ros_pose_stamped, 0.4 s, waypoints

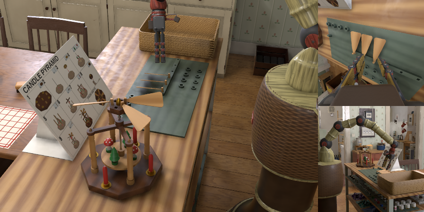R 632 -191 111, -14 40 -91, 21 -88 -42, 44. Base. Camera 308 1301 907, 17 -80 -57, -97 -22 2
pose: {position: {x: 0.6321, y: -0.1911, z: 0.1111}, orientation: {x: -0.969, y: -0.117, z: 0.048, w: 0.212}}
gripper: {position: 0.0445}
base: {forward: 0.0000, left: 0.0000, turn_left: 0.000}

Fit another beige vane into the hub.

pose: {position: {x: 0.6352, y: -0.2045, z: 0.0729}, orientation: {x: -0.974, y: -0.077, z: 0.036, w: 0.211}}
base: {forward: 0.0001, left: -0.0003, turn_left: 0.000}
